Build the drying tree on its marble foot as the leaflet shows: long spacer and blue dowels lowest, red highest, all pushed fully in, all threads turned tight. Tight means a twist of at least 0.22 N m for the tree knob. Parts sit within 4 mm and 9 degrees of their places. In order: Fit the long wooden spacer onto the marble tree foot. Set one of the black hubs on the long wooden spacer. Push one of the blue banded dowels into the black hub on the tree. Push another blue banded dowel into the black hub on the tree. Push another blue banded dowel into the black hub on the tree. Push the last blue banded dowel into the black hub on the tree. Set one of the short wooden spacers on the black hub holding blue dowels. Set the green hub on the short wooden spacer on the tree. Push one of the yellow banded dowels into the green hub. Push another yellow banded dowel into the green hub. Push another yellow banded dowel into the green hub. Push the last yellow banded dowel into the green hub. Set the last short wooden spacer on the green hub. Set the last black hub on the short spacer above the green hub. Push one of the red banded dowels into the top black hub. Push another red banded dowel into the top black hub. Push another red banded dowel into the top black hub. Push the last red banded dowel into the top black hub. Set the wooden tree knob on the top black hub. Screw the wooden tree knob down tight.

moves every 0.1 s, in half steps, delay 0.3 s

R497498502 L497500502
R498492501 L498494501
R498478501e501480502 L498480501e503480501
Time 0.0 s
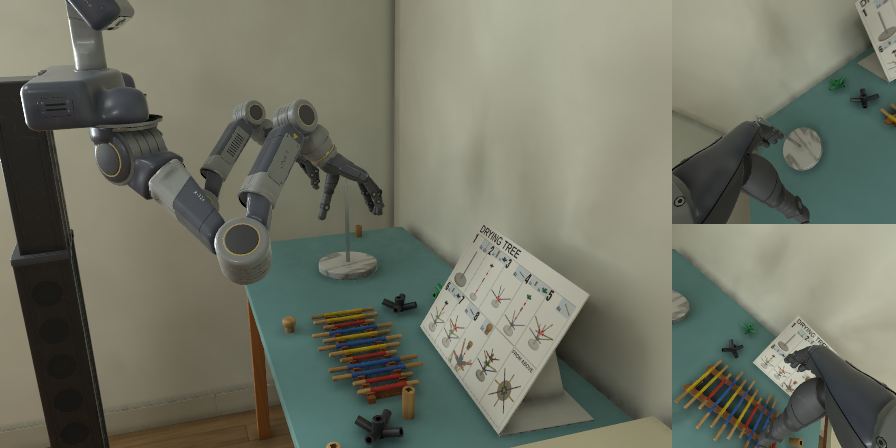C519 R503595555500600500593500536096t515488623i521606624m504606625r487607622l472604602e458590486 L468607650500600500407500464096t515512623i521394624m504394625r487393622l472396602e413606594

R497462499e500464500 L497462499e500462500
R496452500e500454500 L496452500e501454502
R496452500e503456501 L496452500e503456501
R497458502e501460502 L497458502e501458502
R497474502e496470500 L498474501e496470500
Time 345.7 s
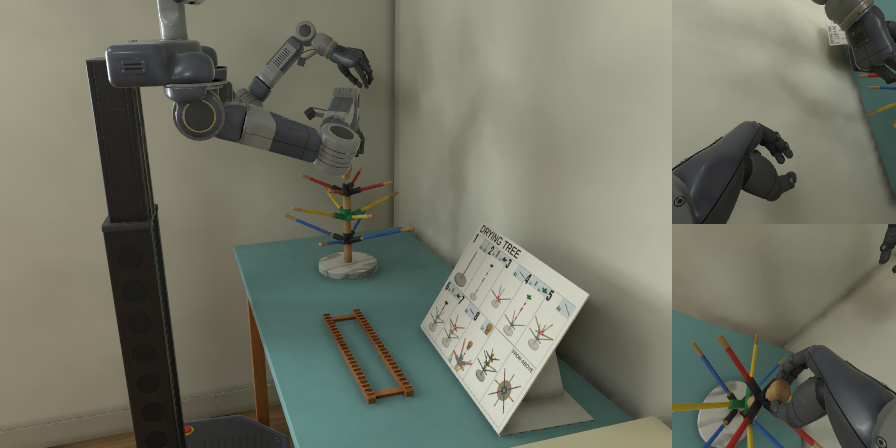C519 R502599675500600500509500600025t514525624i523566625m506566625r490543556l478542551e496565573 L517545734552582526433520571019t515470624i524436626m506436625r490460566l479461560e422561733

R498504497
R498506497
R498506497
R498504497
R499504498
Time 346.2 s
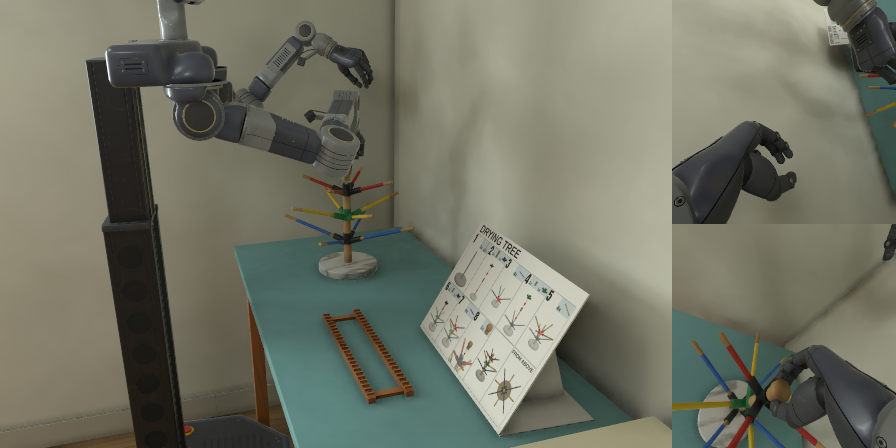C519 R502601675500600500509500600025t515525624i523566625m506566625r490543556l478542551e496566573 L517545734552582526433520571019t515470624i524436626m506436625r490460566l479461560e422561733

R498504497
hold
hold
R500498496t500510498i500495499m500494498
R500498496498494501500t500503500i500498500m500498500
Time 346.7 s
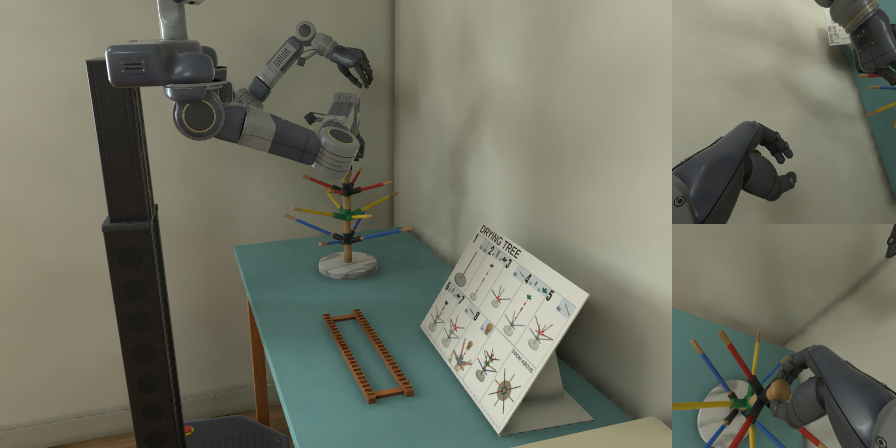C519 R502602675500600500509500600025t515526624i523566625m506566625r490543556l478542551e496567572 L517545734552582526433520571019t515470624i524436626m506436625r490460566l479461560e422561733

R500498496498462501500t500499500i500501500m500501500
R500498496500430500500t500498500i499502500m500502500
R498498497502414499500t499496500i499503500m500503500e495482545
R496498498500408500500m500503500
R499498498500412500500t500498500
R496498498502418499500i500500499
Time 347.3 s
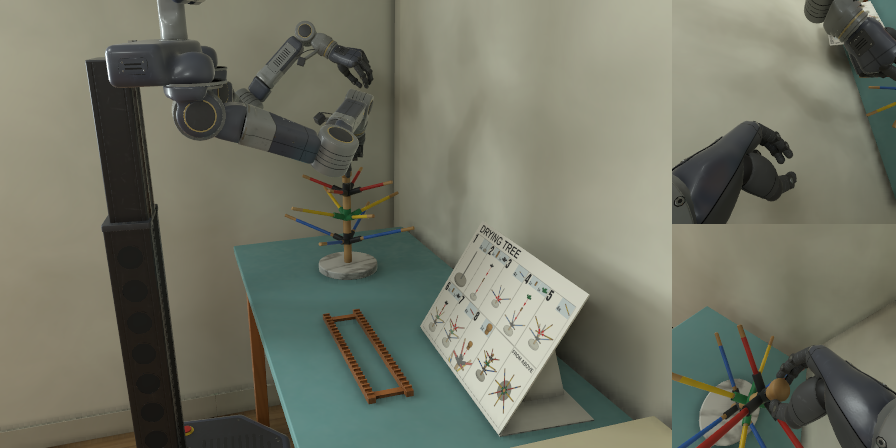C519 R503602675500600499474501597030t516524624i523569626m506569625r490543556l478542551e495566575 L517545734552582526433520571019t515470624i524436626m506436625r490460566l479461560e422561733

R496498498502440499500
R496498498500472500500i501502500m500501500r500498502l500499501
Rr500499504l501497503
Rm500501500r500497504l500498505
Rr500499506
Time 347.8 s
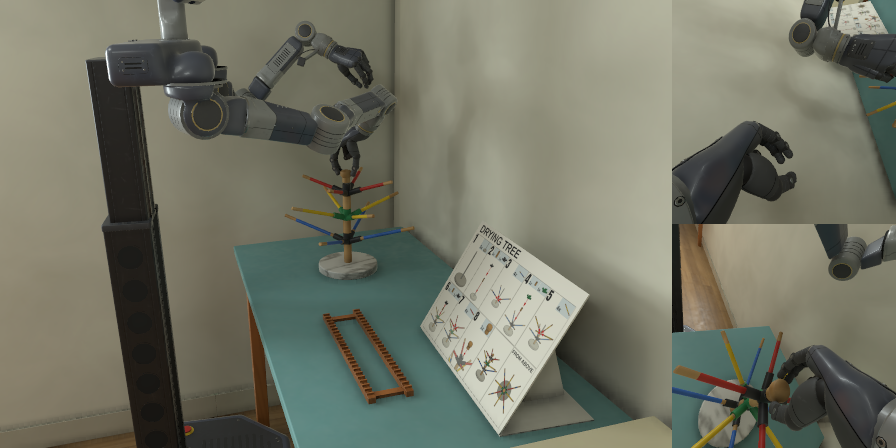C519 R502602675500600500419500558034t515522624i523570625m506571625r490543556l478542551e490557595 L517545734552582526433520571019t515470624i524436626m506436625r490460566l479461560e422561733

R498498497t500505500i500495500m500495500r500499507l500500505 L498498497
R498498497l501500504
Ri500495500m500495500
R498498497502502499500t500499500i500495500m500499500
Rt500503500i500498500m500498499
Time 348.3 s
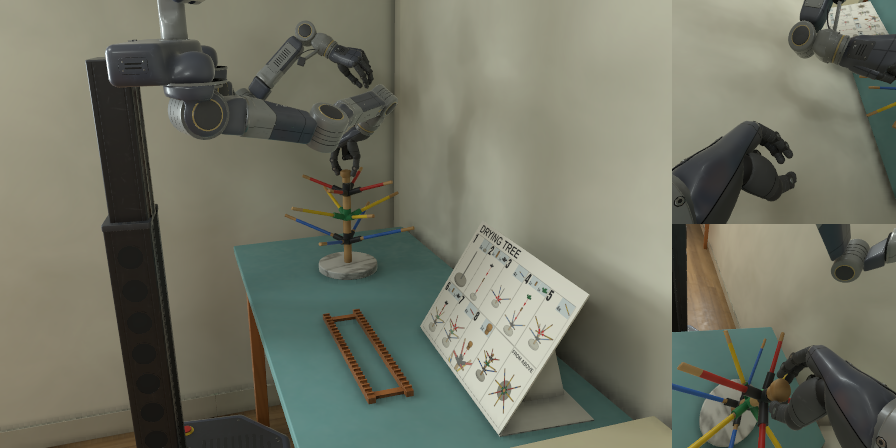C519 R503602675500600499419500558031t515524624i524570625m506570626r490540565l478539558e490557596 L517545733552581526433520571019t515470624i524436626m506436625r490460566l479461560e422561733

R499500494500502500500t500509498i499497499m500495498r500500498l500500498
R500500496500520500500t501513497i499496498m500494498r500500497
R500500496500550500500t501509498r500500497l501500497e523526442
R500500496500574500500t501510498i499494499m500494498r500500497
R498498497500586500500m500493498r500500497l501501497
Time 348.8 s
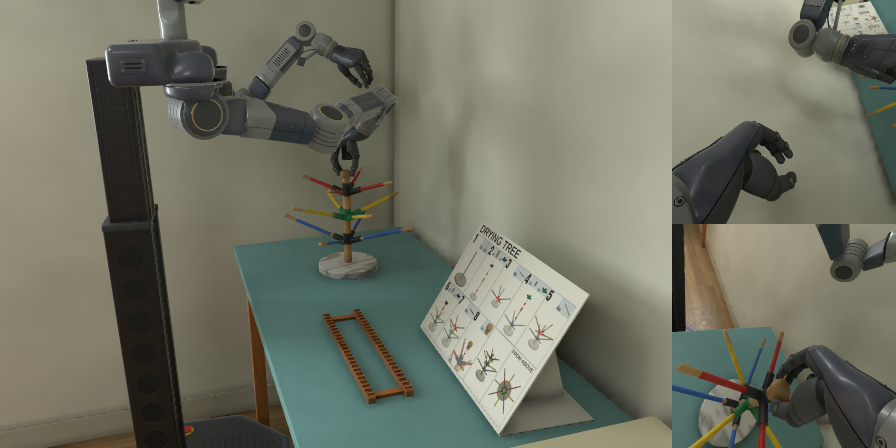C519 R503602675500600500420500560026t515526624i524567626m506568625r490540565l479539558e490557595 L517545733552582526433520571019t515470624i524436626m506436625r490460566l479461560e422561733

R498498497502592499500t501512498i499493499m500492498r500500497
R498500497502594499500t501513497i499492498r500500497l500500498
R500500496500592500500r500500497l500500498
R500500496500592500500m499491497l500500498
R498500497500592500500r500501498l500501498
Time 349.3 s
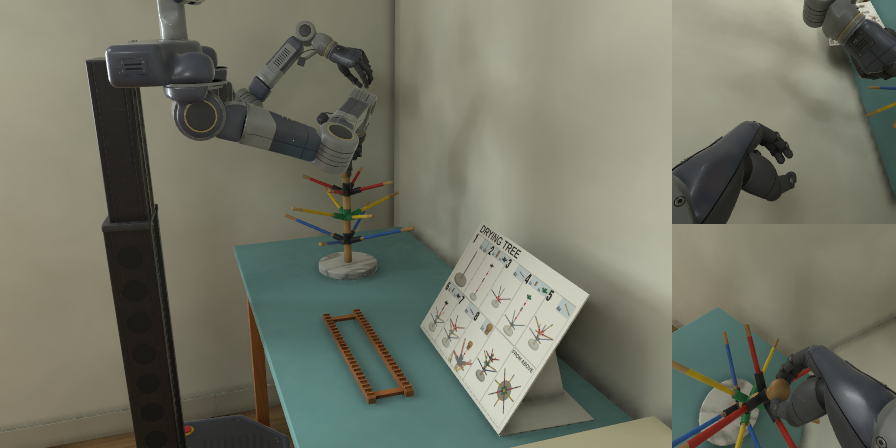C519 R502602675500600499481501598025t515527624i524567626m507568626r490540561l479540554e495565577 L517545733552582526433520571019t515470624i524436626m506436625r490460566l479461560e422561733

R500500496500592500500
R500500496500594500500
R500500496500596500500t502513496r499501499l500501499
R500500496500598500500
R500498496499596498500e469486584
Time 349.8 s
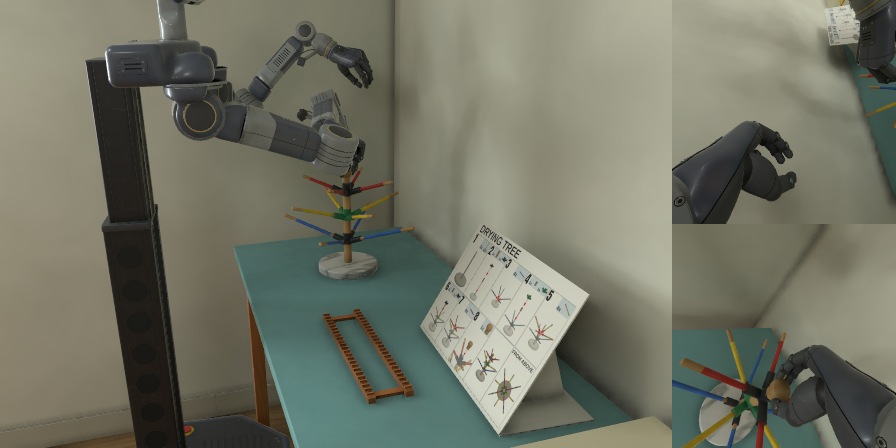C519 R502602675500600499555501583025t515527624i524567626m506567626r491541558l479541552e495566575 L517545734552582526433520571019t515470624i524436626m506436625r490460566l479461560e422561733

R498498497499592498500m500493498r500501499
R498498497499560498500
R498498497500522500500
hold
R499498494
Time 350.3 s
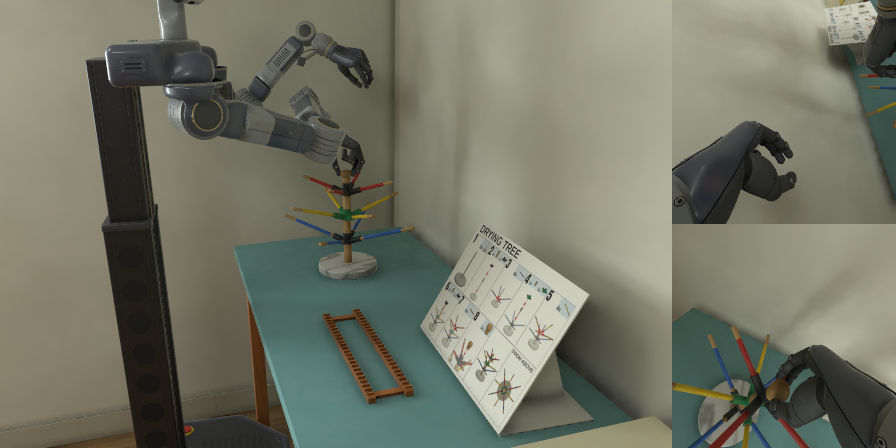C519 R502602675500600500600500504025t516526624i524566625m506566626r490542556l478542551e488564595 L517545734552582526433520571019t515470624i524436626m506436625r490460566l479461560e422561733

hold
Rt500512497i499494498m500495498r500501500
Rt500504499i499498499m500498499
R500500496500494500500t500499500i500501500m500501500r500499500
R500500496500458500500t500498500i500502500m500502500r500499500e520500464
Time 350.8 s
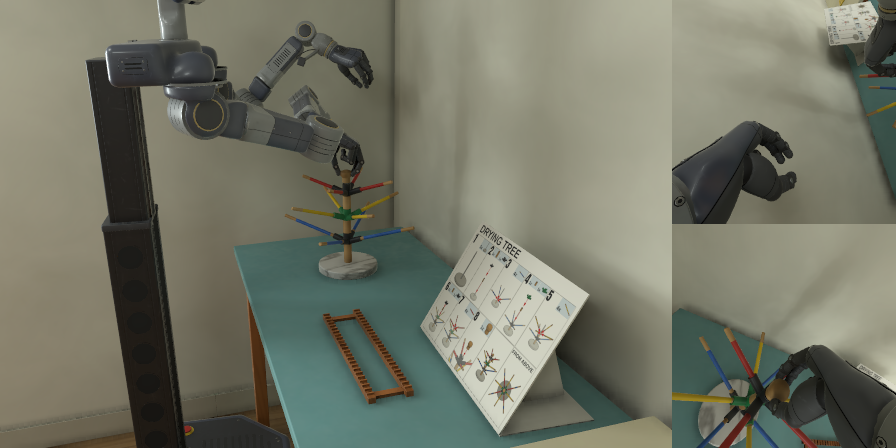C519 R502602675500600500600500499025t517526624i524566625m506566626r490542556l478542551e487564597 L517545733552582526433520571019t515470624i524436626m506436625r490460566l479461560e422561733

R498500497500416500500t500497500i500503500m500503500
R498500497500396500500t500497500i500504500m500504500e536510413
R498498497501392502500t500497500m500504500
R496498498501396502500t499499500i500503500m500503500r500500503l500500502
R496496500503402501500r500499504l500499503e516494446
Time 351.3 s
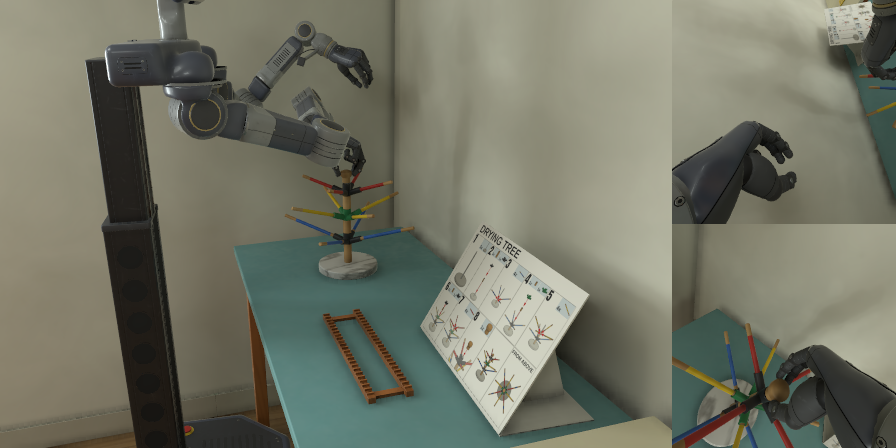C519 R503602675500600499595500530030t517523624i524569625m506568626r490542556l478542551e491564589 L517545734552581526433520571019t515470624i524436626m506436625r490460566l479461560e422561733

R496498500503406501500r500497504l501498506
R499496498503410501500t499500500i499500500r500499506l500499503
R499496498503412501500
R499496498503412501500l500500502e497494525
R497498499501410502500r500500502
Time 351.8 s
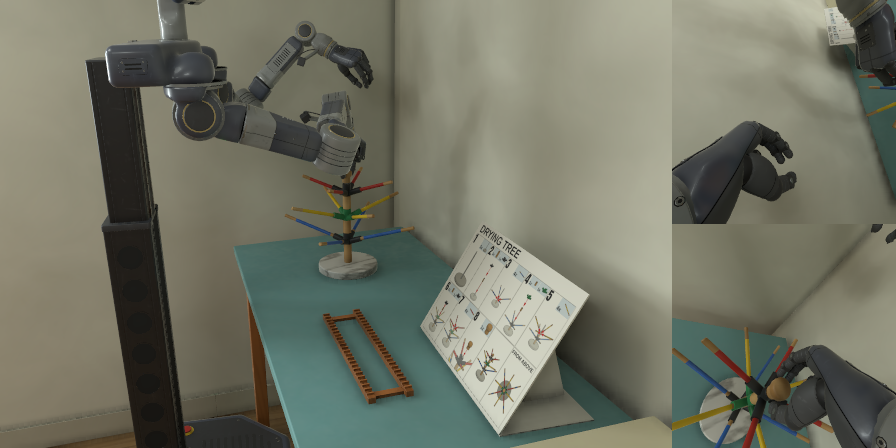C519 R502602674500600498524501597036t516521624i524573625m506573626r490540561l479540555e496565573 L517545733552582526433520571019t515470624i524436626m506436625r490460566l479461560e422561733

R499498498500410500500
R496500498502410499500l500500502
R496498498503424501500
R496496498501458502500
Rl501499501
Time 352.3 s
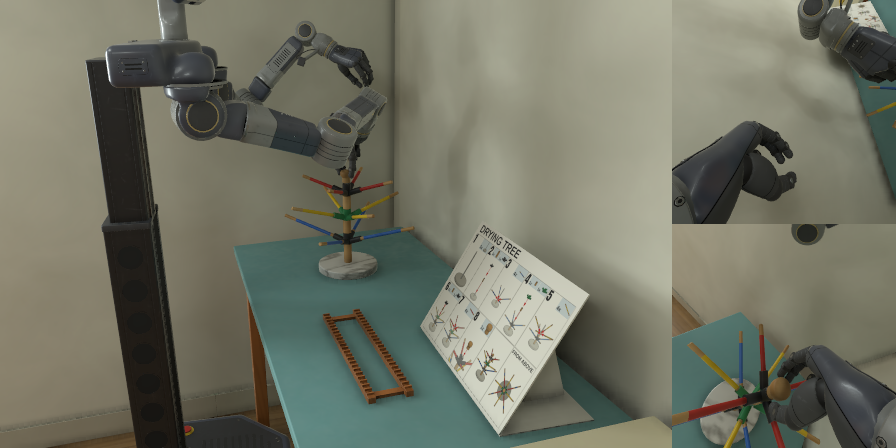C519 R503602674500600499444501583036t515521624i523573625m506573626r490540566l478540558e495563582 L517545733552582526433520571019t515470624i524436626m506436625r490460566l479461560e422561733

R499498494501498497500
hold
hold
R499500498t500505500i500495500m500494500
R499500498500502500500
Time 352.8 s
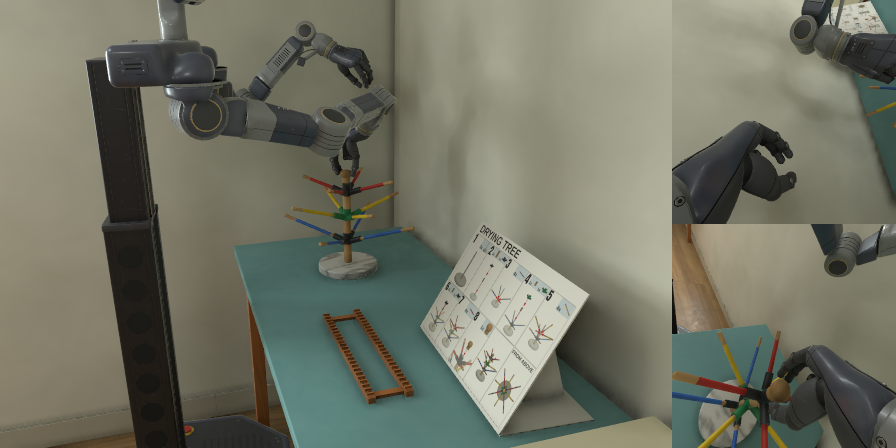C519 R503602674500600500423500564036t515521624i523573625m506573626r490540566l479539560e492558592 L517545733552581526433520571019t515470624i524436626m506436625r490460566l479461560e422561733

Ri500495500m500494500
R498500497500502500500t500504500i500498500m500500499
Rt500502500m500498499
R500500496500508500500t500507498i500497499m500495498r500500498l500501498
R500500496500540500500t501512497i499494499m500492498r500500497l500500497e516514457
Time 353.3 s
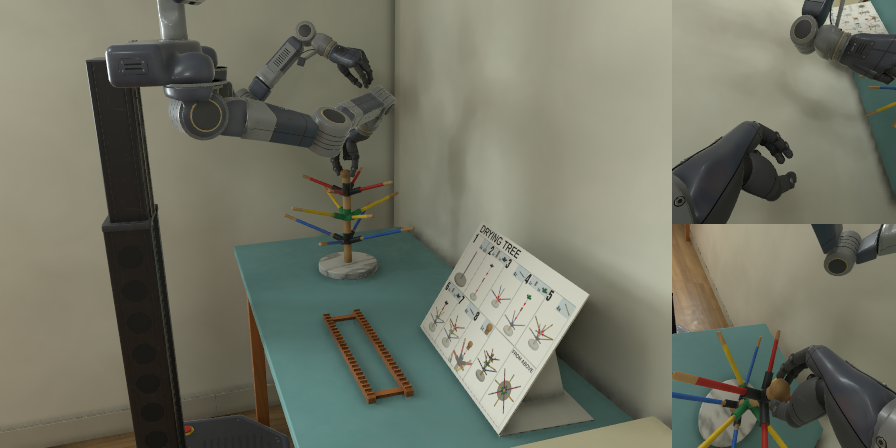C519 R503602675500600500424500565028t515525624i524568626m506568626r490540566l479539560e492559592 L517545734552582526433520571019t515470624i524436626m506436625r490460566l479461560e422561733

R500500496500572500500t501513496i499493498m500492497l501500497
R500498496500588500500t501513497i499492498m500492498r500500497l501500497
R500498496500592500500r500500497
R498498497502590499500m499491497r500500497l500500498
R498500497502588499500t502512497r500500497l500500498
